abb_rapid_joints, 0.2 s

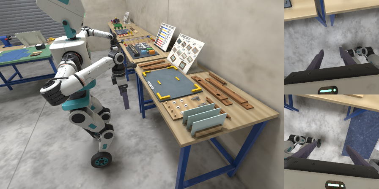R joints 88 99 -74 124 -82 101 26, 295 -441 132, 0 0 -100, 0 -100 0, 128. L joints 118 78 -123 119 -88 82 40, 370 365 52, 0 0 -100, 0 -100 0, 68. Torso joints 335. Base. Camera 233 -1106 629, 20 79 -58, 95 -30 -7
T_ROB_R: MoveAbsJ [87.9,99.0,-74.2,123.9,-82.1,100.9,25.6], vmax, fine, tool0;
T_ROB_R: g_MoveTo 128.0;
T_ROB_L: MoveAbsJ [117.9,77.6,-123.5,119.5,-88.1,81.7,39.9], vmax, fine, tool0;
T_ROB_L: g_MoveTo 68.3;
Set_torso [334.7];
Set_base [0.0,0.0,0.0];

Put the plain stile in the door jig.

T_ROB_R: MoveAbsJ [87.8,99.0,-74.2,123.9,-82.1,100.9,25.6], vmax, fine, tool0;
Set_base [0.3,0.0,-0.2];
